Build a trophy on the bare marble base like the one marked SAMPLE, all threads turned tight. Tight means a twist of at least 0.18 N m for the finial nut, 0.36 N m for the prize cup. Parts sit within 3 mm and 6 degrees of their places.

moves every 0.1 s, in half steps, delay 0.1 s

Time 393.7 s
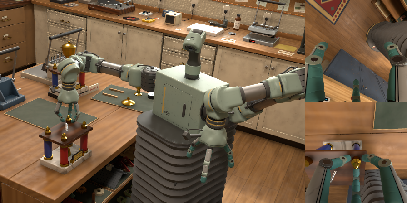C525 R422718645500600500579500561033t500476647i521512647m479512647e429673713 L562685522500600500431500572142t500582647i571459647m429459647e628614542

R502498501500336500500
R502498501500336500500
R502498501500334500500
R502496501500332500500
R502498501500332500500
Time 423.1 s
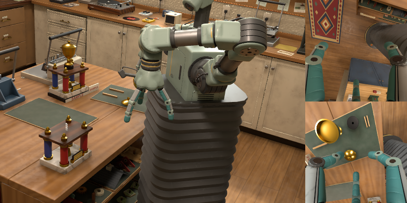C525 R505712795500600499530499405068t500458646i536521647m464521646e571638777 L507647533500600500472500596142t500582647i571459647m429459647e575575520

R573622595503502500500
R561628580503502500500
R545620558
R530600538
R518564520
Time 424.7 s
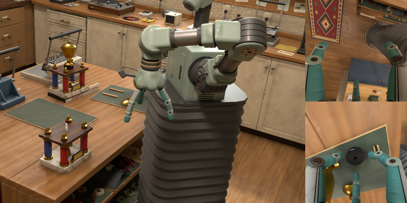C525 R519747814500600500528500404066t500459646i536521647m464521646e569659775 L507647533500600500472500596142t500582647i571459647m429459647e575575520

R502530501t500501500i498499500m502499500
Rt500502500i497499500m502499500
Rt500515496i482490494m517490494
Rt500527489i468482483m532482483
Rt500530486i464479477m536479478
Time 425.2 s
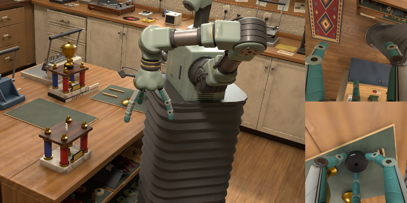C525 R518754814500600500528500404048t500467646i528516646m472516646e566663774 L507647533500600500472500596142t500582647i571459647m429459647e575575520

Rt500526488i467480480m533482481
R501492498t500523491i471482484m530485485
R499470494t500522491i472483485m528486486
R497440490t500521492i473483486
R492402480t500520492m527486487e527442507
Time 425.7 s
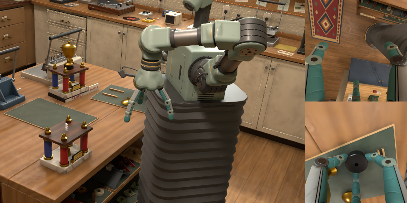C525 R518753814500600500528500404046t500469645i527516646m473515646e567662774 L507647533500600500472500596142t500582647i571459647m429459647e575575520

R486376468i474484486m526487487e533426506
R476366451i474484487m526487488e532426503
R465372431t500520493e525428503
R449394406
R436416382
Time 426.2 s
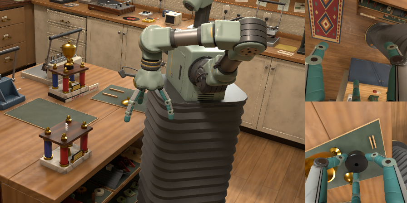C525 R515732808500600500528500404046t500469645i527516646m473515646e572649775 L507647533500600500472500596142t500582647i571459647m429459647e575575520

R426436365
R424446358t500519493i475485488m525488489e464486516
R422450354e452496520
R422452354t500518493i476486488m524489489e435506523
R423452355
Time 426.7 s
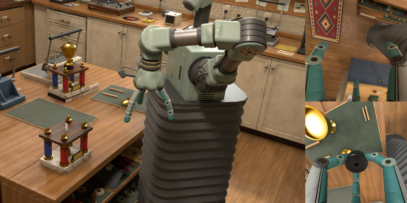C525 R501719783500600501528500404046t500469646i527516646m473515646e569644777 L507647533500600500472500596142t500582647i571459647m429459647e575575520

R424452354i476486489
R424452354i476485488
R425452352
R427452353
R427452353e335494506
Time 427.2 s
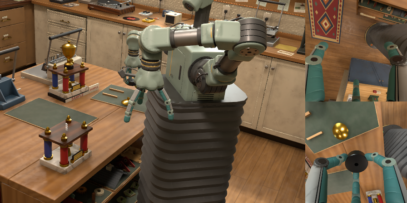C525 R485710755500600501528501404046t500469646i527516646m473515646e549644783 L507647533500600500472500596142t500582647i571459647m429459647e575575520

R428452352
R428454352
R429460350
R429470350
R429480347
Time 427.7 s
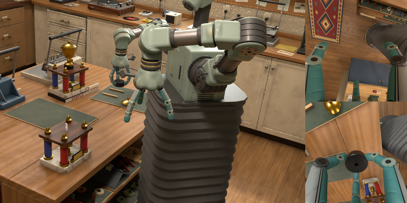C525 R470702727500600501528501404046t500469646i528516646m473515646e514639781 L507647533500600500472500596142t500582647i571459647m429459647e575575520

R430488346
R430494343
R431498341
R431498341
R434500341e370482357
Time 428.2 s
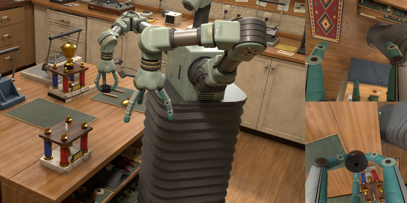C525 R455700698500600501528501404046t500469646i528516646m473515646e478629763 L507647533500600500472500596142t500582647i571459647m429459647e575575520

R435500342
R435500342
R435498342
R435498342
R435498342i475486488
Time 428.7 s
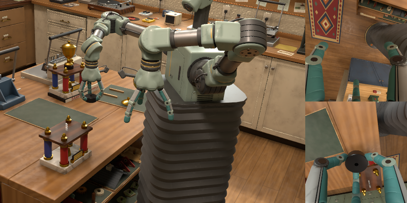C525 R442700667500600501528501404046t500469646i528516646m473515646e455627735 L507647533500600500472500596142t500582647i571459647m429459647e576575520

R437500343
R437502346
R442508354
R450512377
R460516404
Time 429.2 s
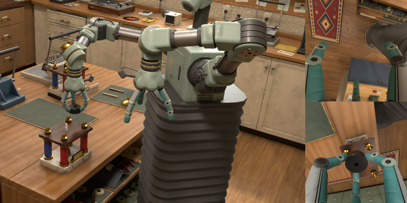C525 R429701637501600501528501404046t500469646i527516646m473515646e445628704 L507647533500600500472500596142t500582647i571459647m429459647e576575520

R475512441
R488506472
Rm525490489
hold
hold
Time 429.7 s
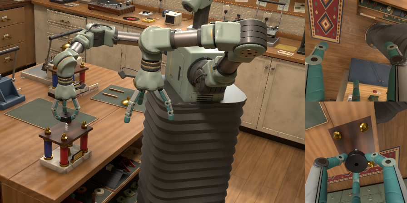C525 R423704624500600500528500404046t500469646i527516646m473515646e444631690 L507647533500600500472500596142t500582647i571459647m429459647e576575520

hold
hold
hold
hold
hold
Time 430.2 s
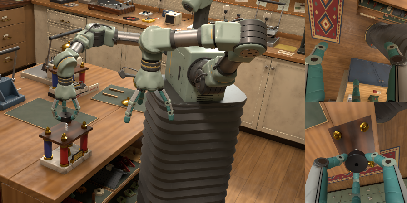C525 R423704624500600500528500404047t500469646i528516646m473516646e444631690 L507647533500600500472500596142t500582647i571459647m429459647e576575520

hold
R504510508
R506524512
R506532512
R505532511
R503526507
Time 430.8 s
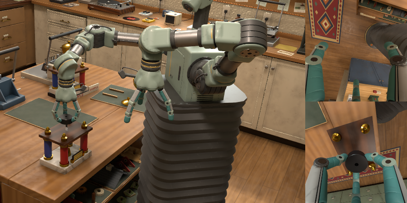C525 R424707625500600500528500404047t500469646i528516646m473516646e444633691 L507647533500600500472500596142t500582647i571459647m429459647e576575520

R504524505
hold
R502508504
hold
hold
